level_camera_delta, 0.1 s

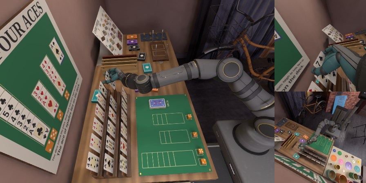R -178 490 496, -94 35 -5, -5 0 100, 28, tips 12 12 105, 12 68 106, 5 36 57. Base. Camera 1524, -3 77 64, 100 4 0

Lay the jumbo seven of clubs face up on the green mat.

R533492449501500482485t500503500i500497500m500500501 B500500500
